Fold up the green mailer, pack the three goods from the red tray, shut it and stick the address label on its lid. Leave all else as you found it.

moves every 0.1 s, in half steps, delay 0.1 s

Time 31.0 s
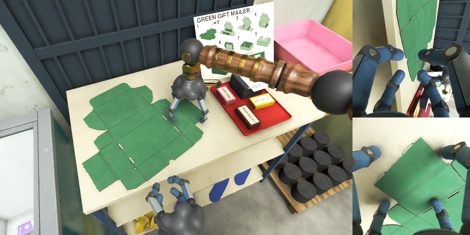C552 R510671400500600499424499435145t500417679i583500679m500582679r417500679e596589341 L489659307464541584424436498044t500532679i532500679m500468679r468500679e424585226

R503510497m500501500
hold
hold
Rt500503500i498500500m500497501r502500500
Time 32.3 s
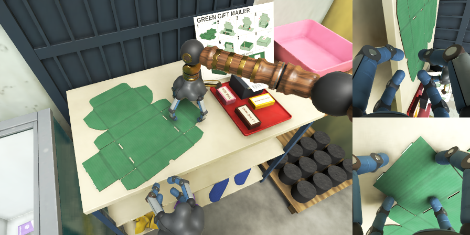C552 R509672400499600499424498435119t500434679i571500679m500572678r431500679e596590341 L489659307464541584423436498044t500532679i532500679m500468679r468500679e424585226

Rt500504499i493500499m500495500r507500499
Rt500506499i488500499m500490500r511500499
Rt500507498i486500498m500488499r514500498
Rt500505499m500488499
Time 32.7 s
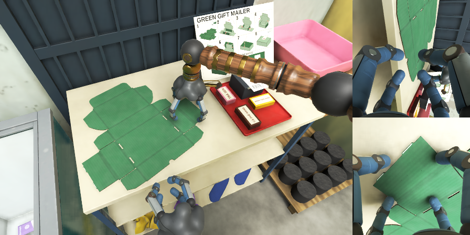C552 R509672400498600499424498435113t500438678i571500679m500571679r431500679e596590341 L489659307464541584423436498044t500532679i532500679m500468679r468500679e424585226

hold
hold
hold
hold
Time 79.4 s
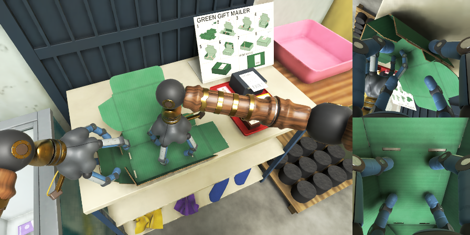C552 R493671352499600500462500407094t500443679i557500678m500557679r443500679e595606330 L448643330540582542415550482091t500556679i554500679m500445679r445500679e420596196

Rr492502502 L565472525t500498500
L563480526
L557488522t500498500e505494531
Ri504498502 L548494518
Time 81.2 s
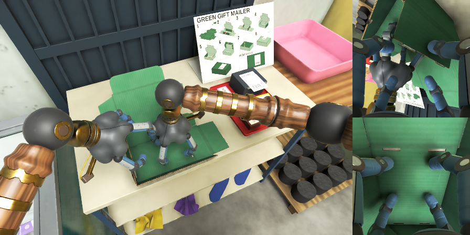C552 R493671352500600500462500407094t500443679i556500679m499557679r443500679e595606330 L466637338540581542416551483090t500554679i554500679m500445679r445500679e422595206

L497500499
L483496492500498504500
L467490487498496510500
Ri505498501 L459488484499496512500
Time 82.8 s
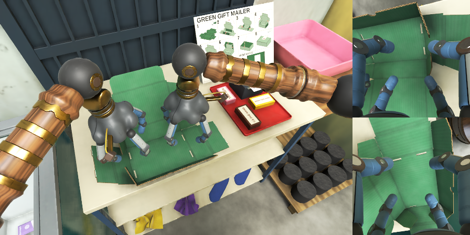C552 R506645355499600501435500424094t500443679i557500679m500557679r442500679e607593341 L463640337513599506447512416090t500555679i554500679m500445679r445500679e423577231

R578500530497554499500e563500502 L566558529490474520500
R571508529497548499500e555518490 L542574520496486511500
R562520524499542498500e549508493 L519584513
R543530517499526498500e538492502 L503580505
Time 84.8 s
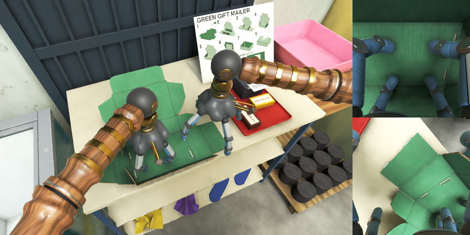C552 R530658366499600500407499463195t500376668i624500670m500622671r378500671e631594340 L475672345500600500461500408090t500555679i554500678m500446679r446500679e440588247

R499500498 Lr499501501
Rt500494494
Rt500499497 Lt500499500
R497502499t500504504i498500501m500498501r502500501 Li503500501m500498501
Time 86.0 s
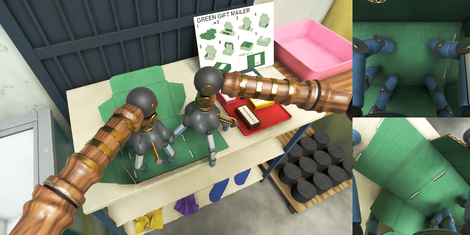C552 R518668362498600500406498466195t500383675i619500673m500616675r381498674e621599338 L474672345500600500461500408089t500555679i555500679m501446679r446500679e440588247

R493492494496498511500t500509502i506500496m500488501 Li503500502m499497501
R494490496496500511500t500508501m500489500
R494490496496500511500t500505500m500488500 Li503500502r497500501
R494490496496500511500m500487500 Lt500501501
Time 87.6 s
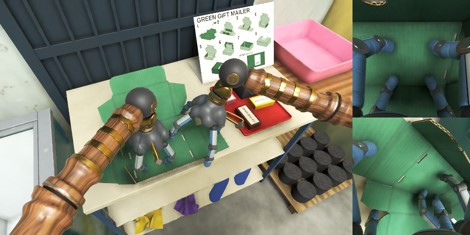C552 R513661359464593487412462471154t500409679i623500671m500582678r380497672e633609329 L474672345501600501460501408089t500555679i554500679m500446679r446501679e440588246

R494494496501498511500 Li504500502m500497501
R496494495500498509500t500501500 Lr495499502
R497496497500498509500t500501500
R495496498500498509500t500501500 Li505500502
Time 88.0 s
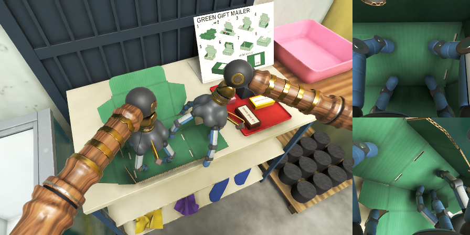C552 R512661359458589485415455472152t500411679i623500671m500582678r380496672e636611327 L474672345500600500461500408090t500554679i554500679m499445679r445501678e440588247

R497496497499498512500t500501500 Lt500501501
R497496499499498512500t500495500i499500500m500498500r501504500 Lm501497501
R499496498502498508500t500493501i494500503m500493501r506504503
R498498496502498504500t500498502i488500506m500487501r511503505 Lt500502500i506501501m502498500
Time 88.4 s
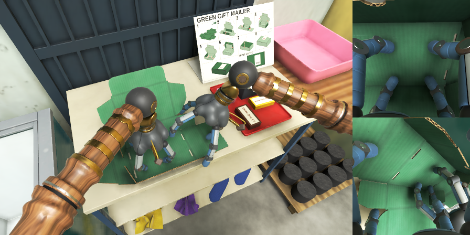C552 R511660359451585483419448473151t500411679i623500671m500582678r380497673e638614324 L474672345500600500461500408090t500554679i554499679m499445679r445500679e440588247

R497502497501498502500t500503502i484500507m500483500r515504506
Ri486500505 Lr495498501
R497504497501496502500t500499499i497500501m500497499r505503502 Li506501502r495498502
Rt500501499i497500503m500499500r507502504 Lm502499501
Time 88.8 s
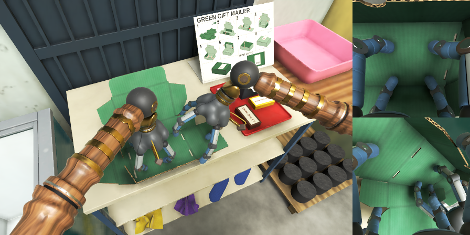C552 R511660359449584483420446474133t500413681i608500677m500565679r389498677e638615323 L474672345500600500461500408090t500555679i554500678m499445679r445501679e440588247

Rt500502499i497500503m500499500r508502505
Rt500504499i495500503m500497500r509503505 Li507501502
R497506493i495500502m500496499r510503504 Lm502499501
R497514493t500503500i494500502m500496499r512503504
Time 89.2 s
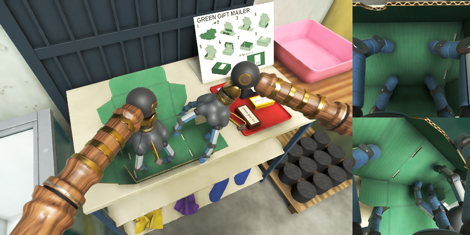C552 R511660359448584484420446473130t500415680i607500679m500565679r389497678e639615323 L474672345500600501461501408091t500555679i554500678m500445679r446501679e440588247

R497520493t500504500i493500502m500495499r514502504 Li507501503
R497522495t500504500i492500503m500494500r514501504 Lt500501501m503499501
R495526494t500504501i491500503m500494500r512500503 Lr494497502
Rt500503501i491500503m500493500r510500502 Lt500501501
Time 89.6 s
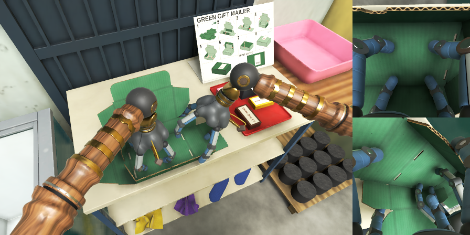C552 R511661359450585484420447472119t500422679i601500681m500560678r400500682e638615323 L474672345500600501461501408091t500555679i554500679m500445679r445500679e440588247

Rt500503501i490500502m500493499r510500501
Rt500504500i489500501m500492498r511500500 Lm502500500
Rt500505500i488500500m500491498r512500500 Li508501502r494497501
Rt500505500i489500500m500492498r512500500
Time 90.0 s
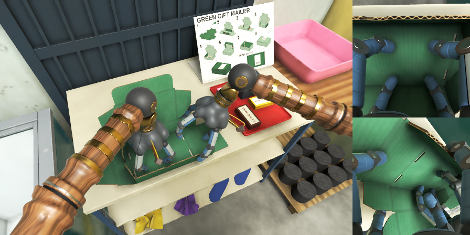C552 R511663359452586484419449472103t500429679i592500684m500552677r409500683e637615323 L474672345500600500461500408091t500555679i554500679m500445679r445500679e440588247

R493500494t500491501i502499498m500510503r499500499
R493486494t500460496i528499491m500553503r472500492 Lt500501500i508502502
R495484494t500439484i548500481m500585490r452501482
R498488496500500500500t500440480i546500480m500574484r452502479 Li509502502m501501500
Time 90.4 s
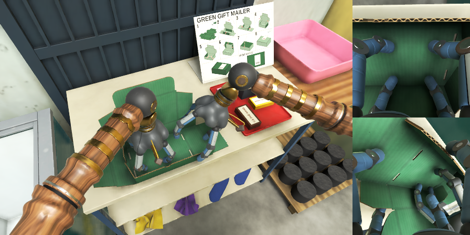C552 R510661359450585483420447472136t500418679i600500680m500574682r401497680e637615323 L474672345500600500461500408091t500555679i554500679m501445679r445500679e440588247

R501500497502498495500t500448475m500548481r462503478
R498510496502498495500t500462474m501526484r476503482
R497508495503498497500m502523485r485502488 Lm499501500r495499502
R499508494504496494500t500475479i501500499m503519486r490502491 Lm499500500
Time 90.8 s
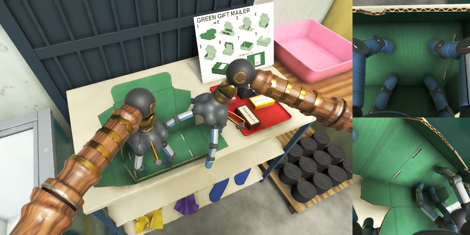C552 R511659359455588485416452473195t500371665i638500662m498630667r359499660e636613326 L474672345501600501461501408090t500554679i555499679m501445679r445499679e439588246

R499504494504496494500t500491491m504516489
R499502494506496493500t500499500m504513490r494501494e492484517 Lm499500500
R499502494505494491500t500501502m504511491r495501494 Lr495499502
R498502492504494489500t500501502m504508493r496500495
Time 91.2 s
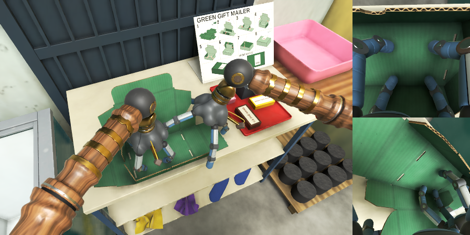C552 R512661360458590487414456473195t500362657i638500662m498641660r357501659e636611327 L474672345501600501461501408090t500555679i555500679m500445679r445499679e439588246

R498504492506494489500m505507494r496500495
R499508494508494488500m505506494 Li508503501r495500501
R499508494507494486500m505504495r493500493
R501508493507494486500m504503496
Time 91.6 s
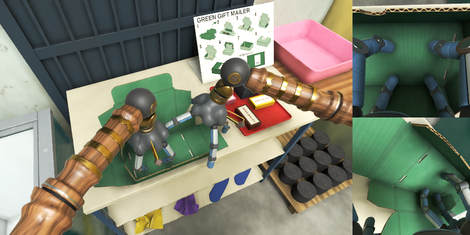C552 R513661360465593488412463472195t500363659i638500662m500642659r362501662e634609330 L474672345500600501461501408090t500555679i555500679m500445679r445500679e439588246

R501508493507494486500m503504496r492500493 Li508503502
R501508493508492483500m503505495
R500508496508492483500r491500492 Lt500501501
R499510494506492484500 Lr496499501
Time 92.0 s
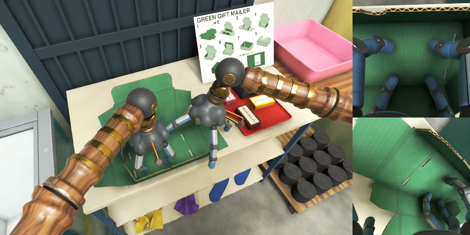C552 R514662360472596491409471470195t500363659i638500662m502639661r362500662e632606332 L474672345500600501460501408090t500555679i555500678m500446679r445500679e440588246

R499512494504494485500m500506495
R500512496505494487500m498503498r491501492
R501510497505494487500m497501499 Lm500499500
R501506497503494488500m497499500r490501492
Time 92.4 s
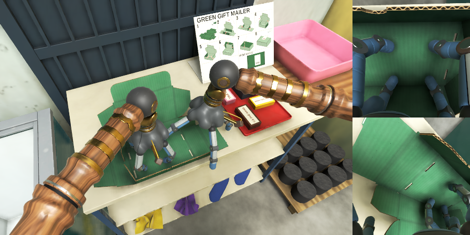C552 R516664361480598494408479468195t500363659i638500662m502639661r363499662e629604334 L474672345500600500461500408090t500556679i555500678m500446679r445500679e440588247

R501504497504494489500
R504502498504496489500r490502492 Li508502503m500498501
R504502500504496489500m500502499r492502493 Lt500500501
R504504500505496491500m500502499 Lt500499500
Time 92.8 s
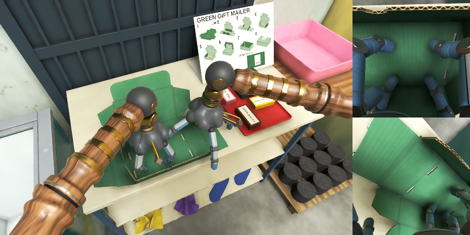C552 R517665361485599495407484467195t500363659i638500662m500636663r360499660e627602335 L474672345500600500461500408090t500555679i555500678m500446678r445500679e440588247

R504504500503496492500r495501494 Lr496499502
R506502499503496492500r495501495
R526494508506496489500 Lr497499502
R550484518508496483500r493500493
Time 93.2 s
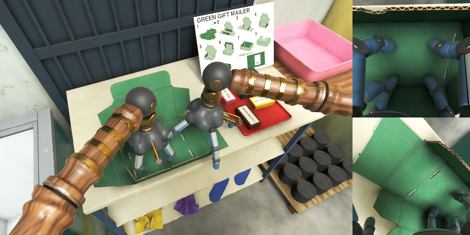C552 R519666361491600496407490465195t500363659i638500662m500638662r362501661e626601337 L474672345500600500461500408090t500555679i555500679m500445679r445500679e440588247

R555468523506498484500r498499499e516466519
R545458517502498490500r500499500e519466518 Li507502502
R526468508 Lm499499500
R507488501
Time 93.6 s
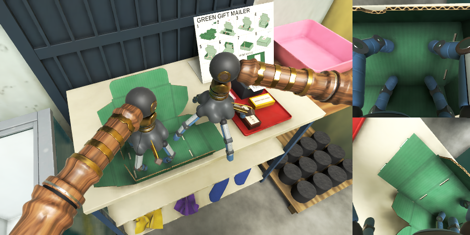C552 R529660366499600500407499463195t500363659i638500662m500638662r361501661e630595340 L474672345500600500461500408090t500555679i555500679m500445679r445500679e440588247

R500498500 Lr496499501
hold
hold
Rt500503502i497500502m500497502r503499502 Lt500500499
Rt500510509i489500508m500489508r511499508
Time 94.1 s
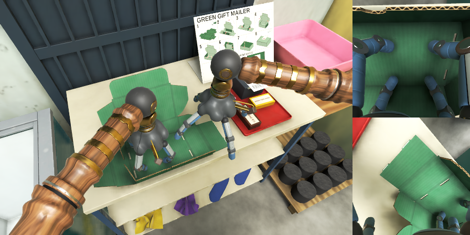C552 R530658366500600500407500463195t500363659i638500662m500638662r361501661e631594340 L474672345500600500461500408090t500555679i555500679m500445679r445500679e440588247

Rt500521516i479500514m500479514r521500514
Rt500523517i475500515m500475515r525500515 Li507502502
Rt500518512i480500511r520500511 Lm500500501
hold
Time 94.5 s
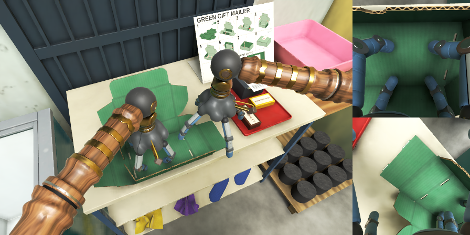C552 R530658366500600500407500463195t500377670i625500671m500625671r374500671e631594340 L474672345500600500461500408090t500555678i555500679m500445679r445500679e440588247

Rm500495502 Lm501500500r497499501
hold
Lt500500501
Rt500496498i503500499m500503499r497500499 Li506501502r497499502
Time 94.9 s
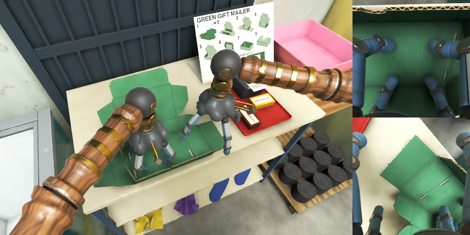C552 R530658366500600500407500463195t500391679i610500679m500610679r390500679e631594340 L474672345501600501461501408090t500555678i555501679m500445679r445500678e440588246

Rt500488493i512500494m500512494r488500494
Rt500478486i522500488m500521488r479500488
Rt500476483i524500485m500524485r476500485
Rt500482486i519500487m500519488r481500488
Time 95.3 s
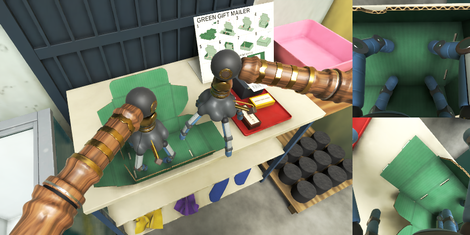C552 R530658366500600500407500463195t500379673i620500674m500620674r380500674e631594340 L474672345500600500461500408090t500554679i555500679m500445679r445500679e440588247

Ri510500492r489500492
Rt500499497 Li506501502m501501500
hold
R497500499t500507505i499500500m500498500r502500500
R485516496501498502500t500512510i492500504m500491503r509500504 Lt500501500
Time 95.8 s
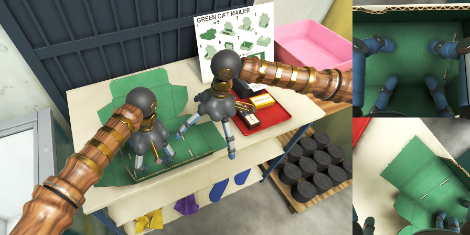C552 R530658366500600500407500463195t500363659i638500662m500638662r362500662e631594340 L474672345500600500461500408090t500554679i555500679m500445679r445500679e440588247

R465536492t500512510i487500508m500487507r513500508 Li506500502
R449538484497500508500t500509508i487500508m500487508r513500508
R441528477494502516500t500509507i489500508m500488509r511500508
R456512481496502515500t500509506i490500507m500487509r512500508 Lm499500501
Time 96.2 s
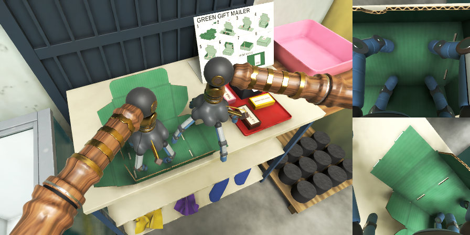C552 R525663365498600499407498462195t500375668i629500667m500629667r371500667e626597339 L474672345500600500461500408090t500555679i555500679m501445679r445500679e440588247

R480500490498502510500t500510506i487500508m500487508r512500508 Lm499500500r497499501
R491494495497500508500t500509505i486500507m500486506r513500506
R494496496497500508500t500507504i486500504m500487503r513500504
R494496496498502505500t500507502i488500502m500489501r513500502 Li505500503
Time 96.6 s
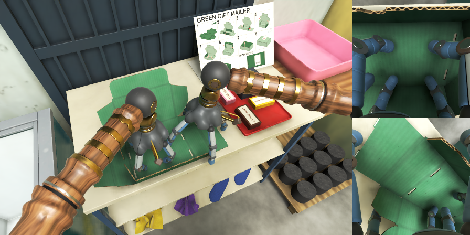C552 R517666362489599496408488464195t500387677i613500677m500612677r387500677e625601337 L474672345500600501461501408090t500555679i555500679m500445679r445500679e440588247

R494496496498502505500t500506501i489500501m500489501r511500501
R494496496499500507500t500506500i488500500m500488500r512500500
R494496496499500507500t500506500i489500500m500488500r498500500 Lr498498501
R494492496497500508500t500509500i503500500m500489500
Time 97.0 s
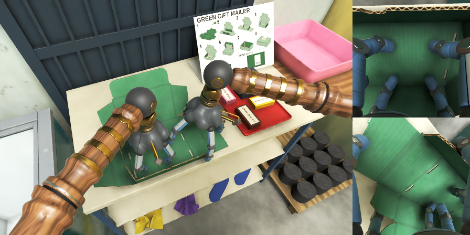C552 R515665361484599494408483465183t500395679i599500679m500597679r402500679e626602336 L474672345500600500461500408090t500555679i555500679m500445679r445500679e440588247

R494490496497500508500t500510500m500489500 Li506500502
R495492498495500509500t500510500m500495500e508502498
R496492495496500511500t500509500m500495500 Lr499499502
R497492497496500511500t500508500
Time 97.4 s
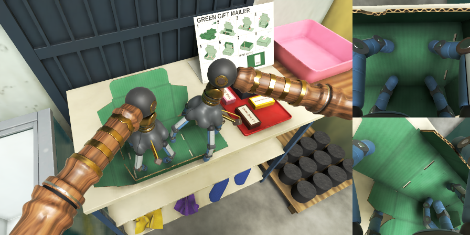C552 R514663361478597491409476465158t500407679i601500679m500584679r397499679e628603335 L474672345501600500461500408090t500555679i555500679m500445679r445500679e440588247

R494494496496500511500t500507500 Lt500499500
R494494496496500511500t500505500
R494494496498500510500t500504500m500499500
R494494496498500510500t500493500i496500501m500496500r503502501
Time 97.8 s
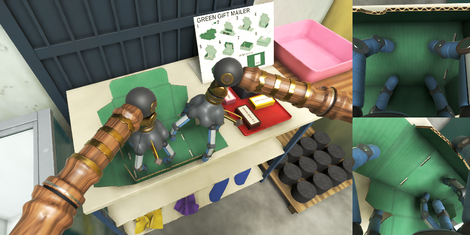C552 R513662360471595489411469467148t500415679i602500679m500583679r397498679e631606332 L474672345500600500461500408090t500555679i555500679m500445679r445500679e440588247

R494494496498500510500t500497500i490500502m500490500r509503502
R494494496498500510500t500502501i484501503m500485500r516503503
R494494496498500510500t500507501i484501503m500486500r516503503
R496496495498498510500t500508500i485501501m500488499r515503501
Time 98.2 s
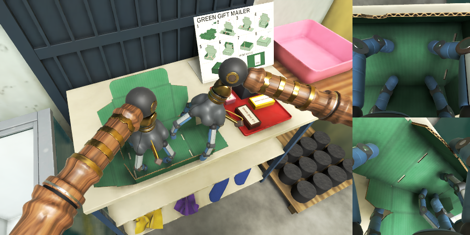C552 R512661360463592486413460469141t500414679i595499680m500574679r403497681e633609330 L474672345500600500461500408089t500554679i555500679m500445679r445500679e440588247

R493496494498498510500t500507499i488501500m500491499r512504500
R493496494498498510500t500506499i489501500m500493499r511504500 Lr498498501
R494496496498498510500t500507499i488502499m500493499r512504499
R494498496498498510500t500507499i487502499m500492499r512505499 Li505500501
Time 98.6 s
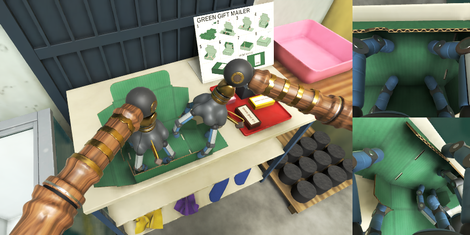C552 R511661360457589485416454471120t500422679i585498681m500563678r414495681e636612327 L474672345500600500461500408089t500554679i555500679m500445679r445500679e440588247

R494496496496498511500t500493500i498503497m500522501r503505497
R497496497497498508500 Lr499498501
Ri500505498r499506497 Lt500501500
R498498496501498502500t500497500i499504499r500507499
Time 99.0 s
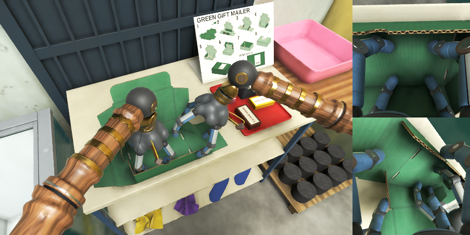C552 R510660359450585482420447471122t500424679i582497679m500566679r419496680e637615324 L474672345500600500461500408089t500554679i555499678m500445679r444500679e440588247

Ri498503500r501508499
Rr501508500
R497498497r502508500 Li506501502
Rr502508500 Lr500498500
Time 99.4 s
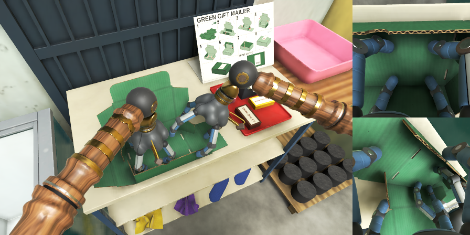C552 R511660359449584482421446472143t500418679i583501678m500581679r417497678e637615324 L474672345500600501461500408089t500554679i555500678m500445679r444500679e440588247

R497500497i497500501r502508500
R497506497r502508501 Lm501499500
R497514497r502508501 Li506501503
R496520495i496499501r503507501
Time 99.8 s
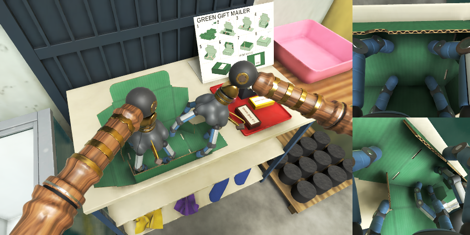C552 R511661359449584482420446472143t500419679i583502678m500582679r417500678e637615323 L474672345500600500461500408089t500554679i555500678m500445679r444500679e440588247

R495524494 Li506502503r501498501
R493522494t500496500i495498500 Lm500500501
Rt500494500i495498500r503502500e497504497 Lt500501501r502498501
Rt500492501i495497501r503501501
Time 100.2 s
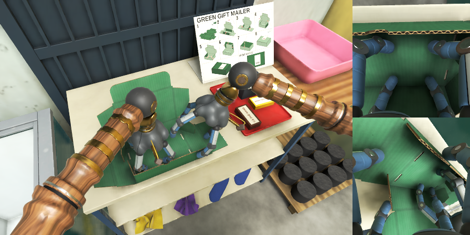C552 R511662360451586483419448471138t500424678i583502679m500582679r418504679e637615324 L474672345500600500461500408090t500555679i554499679m500445679r444500679e440588247

Rt500491501r503500501 Lm499500500r503498501
R497510497t500485501i500497501m500505500r499499501
R511490504499498503500t500477500i507498501m500510500r492499501 Li508503503
R529474515499500503500t500473499i515498500m500515500r485500500 Lt500501500
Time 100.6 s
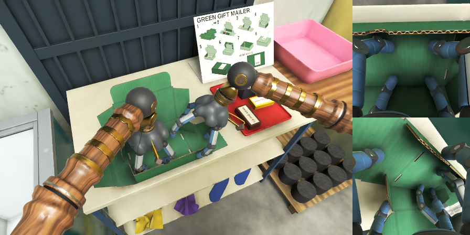C552 R511662360452586483419449471140t500423679i583500679m500582679r417502679e637614325 L474672345500600500461500408090t500555679i554499679m500445679r444500679e440588247

R545470525495500504500t500468496i522500499m500517500r478500499 Li507503502
R547472531490498507500t500482498i526500497m500518500r480498499 Lt500500499
R534470539481496511500t500489499i520501496m500518497r482498497
R514468549474494514500t500496499i511501497m500513497r490498497 Li506503502
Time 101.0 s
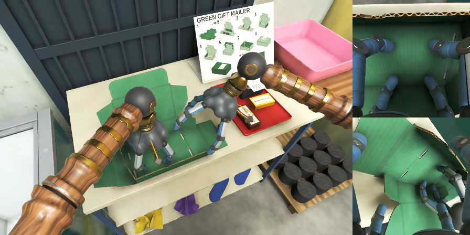C552 R518657364451585482420447472188t500391677i600498679m500599679r399502679e642613325 L474672345500600500461500408090t500555679i556499679m500445679r446500679e440588247

R488468550472494515500t500497499i503501498e460466538
R468472539475496514500e446464540 Lr502498500
R452476525481496511500t500501500 Li506503502
R445484506486498509500i500501500
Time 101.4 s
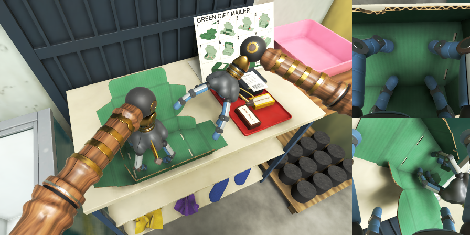C552 R519650374443574464427435481195t500383676i615499676m500614676r386500676e635606331 L474672345500600500461500408090t500555678i555500679m500445679r445500679e440588247

R443492487
R451498476503502503500
R473502471513500505500 Lm501500500
R495504471519500509500 Li505503502
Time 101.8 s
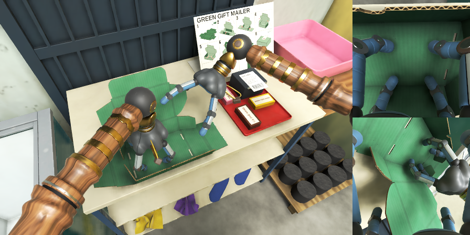C552 R506647373440568458431430485195t500385676i615500676m500615676r385500676e626605334 L474672345500600500461500408090t500555678i555500679m500445679r445500679e440588247

R508504474522502510500e539532471
R512508473522502510500e540532468
R510508473522500510500 Lr502497501
R510510473522500510500 Lr502497500
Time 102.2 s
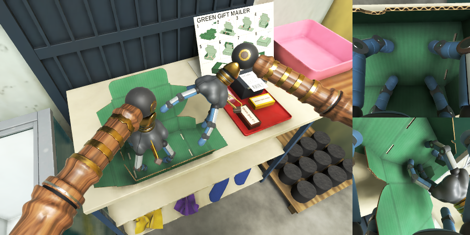C552 R506648368435570469435428474195t500385676i615500676m500615676r385500676e634612327 L474672345500600500461501408090t500555678i555500679m500445679r445500679e440588247

R509510476520500510500
R508510479519500509500
R506510480519500507500
R503508483514500507500 Lm499500500
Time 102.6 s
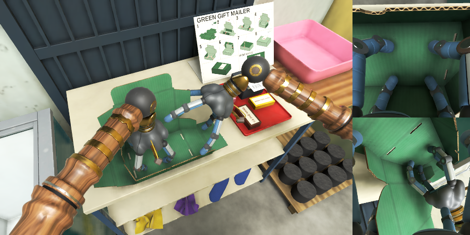C552 R508650364431569479440429463195t500385676i615500676m500615676r385500676e641620317 L474672345500600500461501408090t500555678i555500679m500445679r445500679e440588247

R502504490
Lr503497501
hold
hold
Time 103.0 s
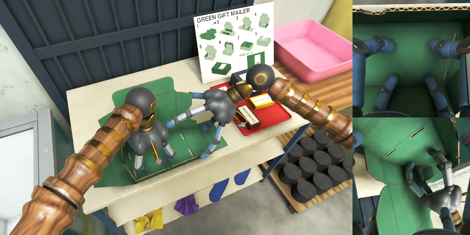C552 R509651362428568485443430458195t500385676i615500676m500615676r385500676e643624313 L474672345500600500461501408090t500555678i555500679m500445679r445500679e440588247

Li505504502
hold
R498500496r501501501 Lm501500500
hold
R500498496
